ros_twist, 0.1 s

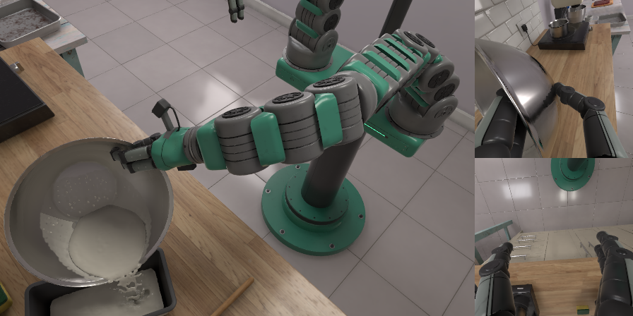R 455 -279 271, 0 0 -100, 5 100 0, 126, tips 0 -75 146, 12 74 147, -12 74 147. L 894 -54 232, 39 -79 -48, -92 -29 -26, 0, tips 0 7 144, 12 -16 146, -12 -4 146. Camera 1088 364 751, -49 -41 -77, -69 72 6

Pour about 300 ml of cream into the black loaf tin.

right_twist: {linear: {x: -0.001, y: -0.001, z: 0.000}, angular: {x: 0.00, y: 0.00, z: 0.00}}
right_gripper: {position: 0.126}
right_thumb: {thumb_x: 0.000, thumb_y: 0.000, thumb_z: 0.000}
right_index: {index_x: 0.000, index_y: 0.000, index_z: 0.000}
right_middle: {middle_x: 0.000, middle_y: 0.000, middle_z: 0.000}
left_twist: {linear: {x: 0.000, y: -0.002, z: 0.000}, angular: {x: 0.00, y: 0.00, z: 0.00}}
left_gripper: {position: 0.000}
left_thumb: {thumb_x: 0.000, thumb_y: 0.000, thumb_z: 0.000}
left_index: {index_x: 0.000, index_y: 0.011, index_z: -0.011}
left_middle: {middle_x: 0.000, middle_y: 0.000, middle_z: 0.000}
